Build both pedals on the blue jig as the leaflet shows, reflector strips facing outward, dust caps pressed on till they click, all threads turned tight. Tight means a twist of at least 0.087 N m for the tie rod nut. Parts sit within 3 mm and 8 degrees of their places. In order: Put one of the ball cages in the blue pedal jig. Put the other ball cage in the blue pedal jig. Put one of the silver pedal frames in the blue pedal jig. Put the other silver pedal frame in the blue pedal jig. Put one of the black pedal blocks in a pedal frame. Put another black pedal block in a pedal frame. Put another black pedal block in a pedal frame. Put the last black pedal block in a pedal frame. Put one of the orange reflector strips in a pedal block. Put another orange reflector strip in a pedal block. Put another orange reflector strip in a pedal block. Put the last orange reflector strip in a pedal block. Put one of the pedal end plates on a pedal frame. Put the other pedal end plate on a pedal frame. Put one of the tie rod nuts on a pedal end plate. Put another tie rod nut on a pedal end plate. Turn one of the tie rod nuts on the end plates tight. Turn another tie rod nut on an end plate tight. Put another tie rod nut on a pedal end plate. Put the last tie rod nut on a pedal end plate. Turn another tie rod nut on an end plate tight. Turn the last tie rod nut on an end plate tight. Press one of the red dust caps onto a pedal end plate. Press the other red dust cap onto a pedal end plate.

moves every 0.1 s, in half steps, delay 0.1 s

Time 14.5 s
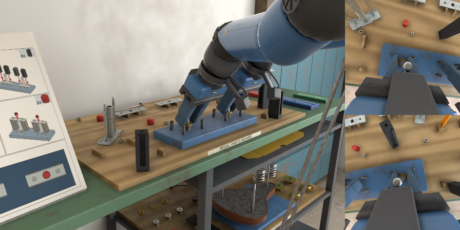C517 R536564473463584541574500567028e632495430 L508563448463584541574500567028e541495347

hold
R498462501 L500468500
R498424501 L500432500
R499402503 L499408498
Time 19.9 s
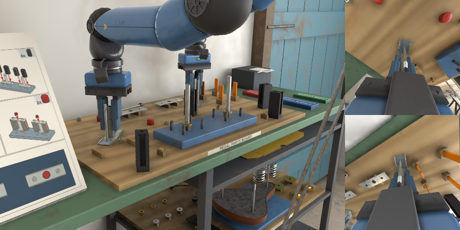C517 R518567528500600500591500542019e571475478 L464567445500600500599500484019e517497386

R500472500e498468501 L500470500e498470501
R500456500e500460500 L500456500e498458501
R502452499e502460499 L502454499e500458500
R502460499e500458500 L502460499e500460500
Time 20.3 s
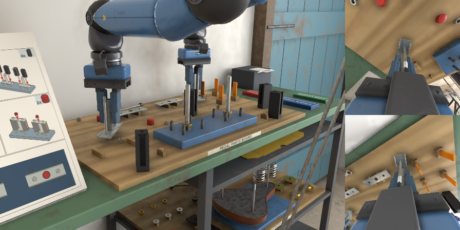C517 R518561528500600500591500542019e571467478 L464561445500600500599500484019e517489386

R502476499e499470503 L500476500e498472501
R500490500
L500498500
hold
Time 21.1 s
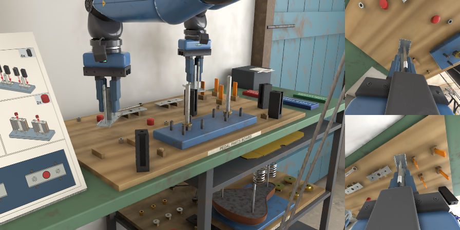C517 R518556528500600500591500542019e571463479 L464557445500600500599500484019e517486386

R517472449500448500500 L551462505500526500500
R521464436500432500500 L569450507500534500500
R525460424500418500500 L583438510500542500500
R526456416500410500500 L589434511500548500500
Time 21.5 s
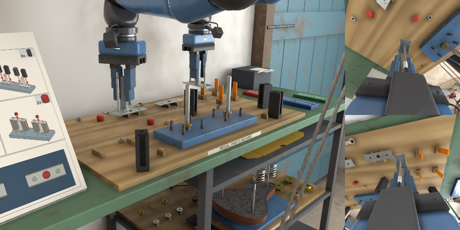C517 R521550518500600500568500573019e581477466 L475549447500600500594500465019e523488383

R526454416499408498500 L589438511499550498500
R526454416499410498500 L583446510499550498500
R523458418499410498500 L569458510499542498500
R522462424499408498500 L549478506499524498500
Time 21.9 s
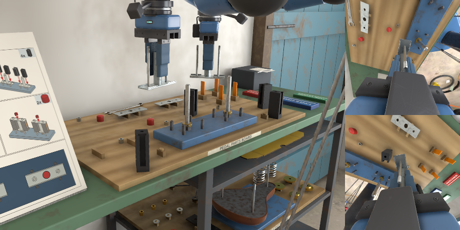C517 R527541500500600501507499600019e592486453 L494535449499600500575501434019e530490379

R520466432500410500500 L531494504
R517474441500420500500 L516500502
R513482451499438498500
R512492459499466498500
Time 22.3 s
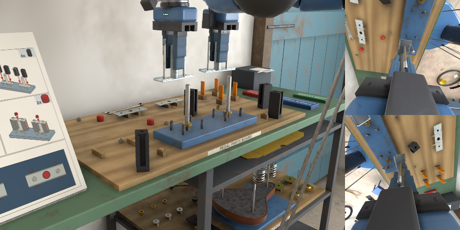C517 R531533485499600501444499583019e600489445 L501533450500600500567500426019e532490378

R509498470
R505500485
hold
hold
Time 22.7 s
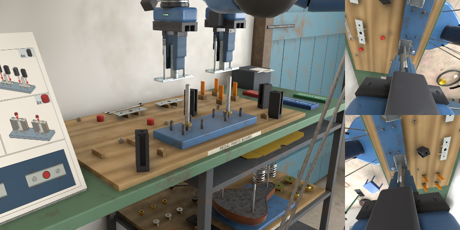C517 R533532478500600500432500574019e603490442 L501533450500600500567500426019e532490378

hold
L500498500
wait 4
R502498499 L502498499
hold
hold
R509500485 L518500491502502499500
R516502470498500501500 L531500482
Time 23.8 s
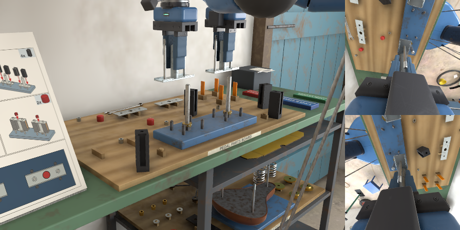C517 R533532478500600500433500574019e603490442 L502533450500600500568500426019e532490378

R519502466 L536500479
R517502472 L531502482500502500500
R511504483 L520504490
R502506496 L506506498
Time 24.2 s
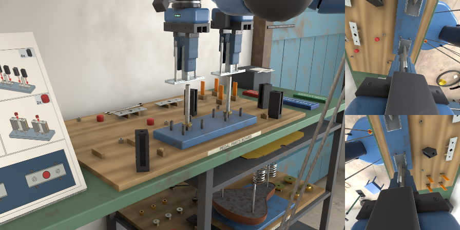C517 R537533472500600500433500574019e608491439 L508533447500600500566500425019e535491373

R498508501 L498508501
R498508501 L498508501
R500508500 L500508500
R502510499 L502510499
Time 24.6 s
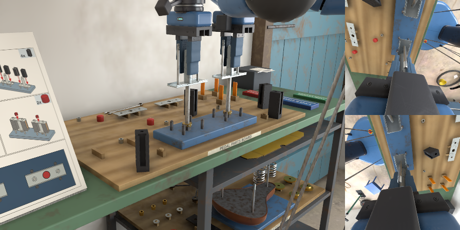C517 R537535472500600499433500574019e609491438 L509535447501600500566500425019e535491372

hold
hold
hold
R501522497 L502520499
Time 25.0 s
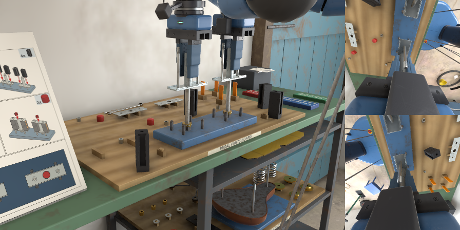C517 R537537472499600500433500574019e609491438 L509537446500600500566500425019e535491372

R501544497 L502542499
R502552499 L502552499
R502550499 L502552499
R502552499 L502552499
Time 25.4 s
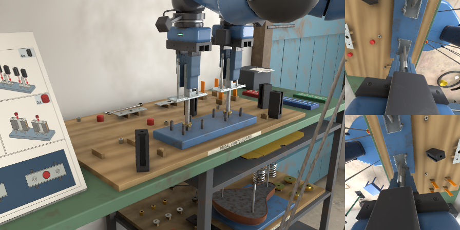C517 R537544472500600500433500574019e610492438 L509544446500600500566500425019e536492371

R502552499 L502550499
R502544499 L502544499
R501536497 L502536499
R501520497 L502520499
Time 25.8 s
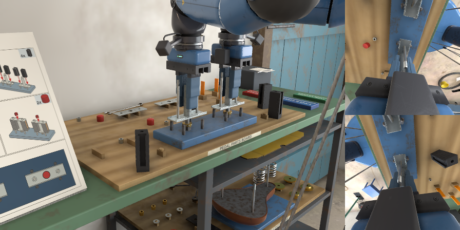C517 R537557472500600500433500574019e610492438 L509557446500600500566500425019e536492371

hold
hold
R502500499500500500511 L502498499500500500511
hold
hold
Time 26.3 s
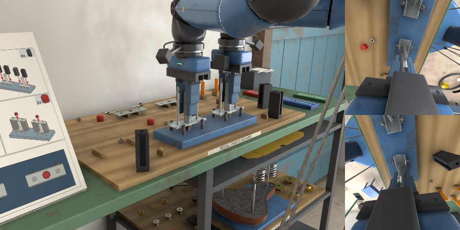C517 R537558472500600500433500574019e610492438 L509558446500600500566500425019e536492371

hold
hold
hold
hold
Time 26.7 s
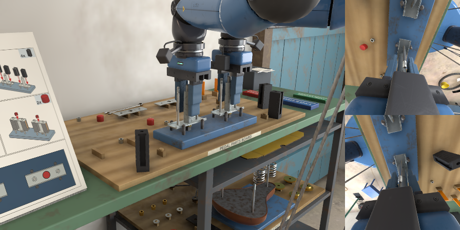C517 R537558471500600500433500574030e610492438 L509558446500600500566500425030e536492371

hold
hold
R500466500 L498462501
R500432500 L498424497
R503418501 L493410486
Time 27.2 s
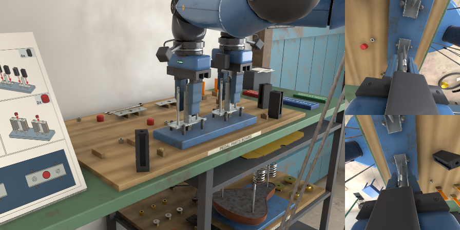C517 R537555472500600500433500574030e610492438 L509555446500600500566500425030e536492371

R508420502500502500511 L485416469500494500511
R522436507500516500500 L468436440500462500500
R538456514499534498500 L452460412499430498500
R554476520499560498500 L442482392499418498500
